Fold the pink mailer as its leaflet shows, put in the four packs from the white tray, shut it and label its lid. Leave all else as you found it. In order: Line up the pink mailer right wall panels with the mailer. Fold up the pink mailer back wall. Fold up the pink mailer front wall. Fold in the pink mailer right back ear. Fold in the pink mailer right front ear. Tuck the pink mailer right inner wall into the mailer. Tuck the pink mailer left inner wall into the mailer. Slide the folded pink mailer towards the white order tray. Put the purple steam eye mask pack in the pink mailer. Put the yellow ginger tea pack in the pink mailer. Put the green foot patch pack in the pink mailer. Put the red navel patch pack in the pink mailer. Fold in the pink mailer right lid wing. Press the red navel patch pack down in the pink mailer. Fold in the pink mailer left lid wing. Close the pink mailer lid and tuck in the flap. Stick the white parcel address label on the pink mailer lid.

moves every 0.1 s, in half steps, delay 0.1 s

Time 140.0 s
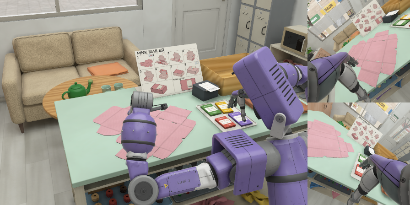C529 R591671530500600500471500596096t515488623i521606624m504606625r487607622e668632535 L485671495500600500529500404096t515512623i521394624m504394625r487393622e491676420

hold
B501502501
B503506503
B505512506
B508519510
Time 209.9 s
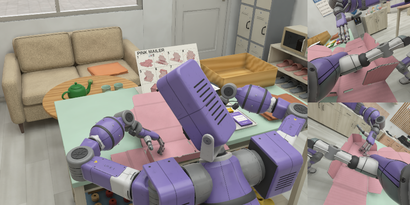C529 R563699531505600497401504486096t622501531i526644597m505651605r483643600e646662503 L499713510512598482410503456063t622499531i521420626m504423623r486390623e438670445

R603490531502510521500i500499501 Lr500512503
R590496540503512519500 Lm502494502r500511503
R550512560501512515500i500499501 Lm502492502
R513528579501512511500i500498501 Lm502491502
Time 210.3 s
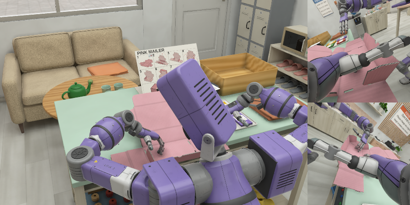C529 R584696538488599499401488493096t622501531i526643598m505650605r483643600e659665489 L498713511512598482410503456062t622499531i521420626m504423624r487392624e438670445

R488538591499514507500 Lm501490502
R481542597501516506500i500499501 Lm499490502
R477546597501514506500e451512554 Lm498491502
R475554589501512506500e448512553 Lm496491502
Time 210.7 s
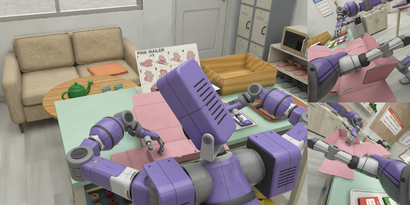C529 R584703556481598500402481503096t622501531i526641599m505651605r483643600e653667496 L498713510512598482410503456063t622499531i521420626m505421624r487392624e438670445

R468568561501506506500e457520539 Lm496492502
R462580531502498504500e466528526
R451574509502492504500e469526522 Lm498494502
R441554498502490504500e469522522 Lm499495502
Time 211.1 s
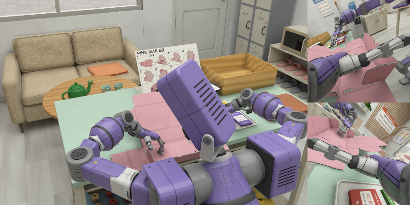C529 R578716569476597501403476507096t622501531i526641599m505650605r483643600e644671504 L498713510512598482410503457064t622499531i521420626m503421624r485392624e437670445

R433528491501486502500 Lm501496502
R428512485501484502500 Lm502497502
R425504484499482503500 Lm503498502
R427502483499482503500 Lm503499502
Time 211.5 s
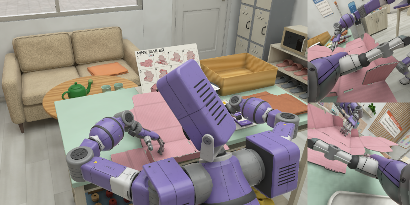C529 R565723567474597499403474497096t622501531i526641599m505650605r483643600e637675509 L498713510512598483410504456064t622499531i521420626m504421624r486392624e437670445

R433494482499484503500 Lm503499502
R451482478501488502500i501501499 Lm501499502
R482464469e513478495 Lm499499502
R504452460i501501499 Lm496498502
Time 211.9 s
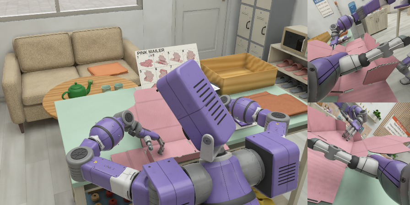C529 R551722563473596496405473487096t622501531i526641599m505650605r483643600e630676513 L498713511512598483410504456063t622499531i521420626m506422624r487393624e437670445

R513456455 Lm495497502
R512470458 L497518495493500504500m495496502
R505484475 L494522496496500496500m495495502
R501492493i502502498 L492524497500500487500m496494502
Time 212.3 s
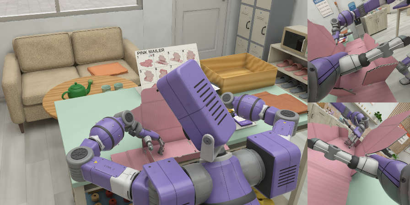C529 R553714554474596496405473486096t622501531i526641600m505650605r483643600e638672509 L499713510513598482410504457063t622499531i521420626m503422624r485393624e437670445

Ri502503496 L489528496504500473500m499493502
L490532498507500465500m501493502e492546471
Ri502503496 L493534499507500465500m504493502r500504501e495546473
Ri501501498 L497534499505500475500m504496502r500505501e499540480
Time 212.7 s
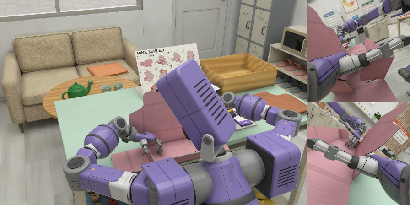C529 R553713553473596496405473486096t622501531i527642598m505650605r483643600e639671508 L498714510532594488413524458064t622499531i521420626m503420624r486401627e435677439

Ri500499501 L504532498500502487500m503499503e503524496
Ri499496504 L505528497497502495500m500503503r500505501e503516501
R501502502i498495506 Lm498506502r500506501
Ri498496505 Lm496507502r500507501
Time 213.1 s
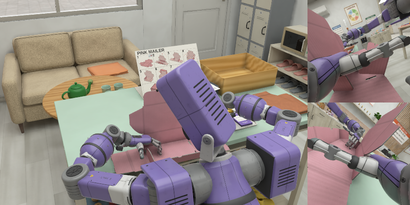C529 R553713553473596496405473486096t622501531i527642598m505650605r483643600e639671508 L498716510545589494417539460064t622499531i521420626m507420623r487405627e435682436

Ri498496505 Lm496507502r500508501
Ri500501499 Lm496507502r500508501
Ri501503497 Lm496507502r500508500
Ri501504496 Lm497506502
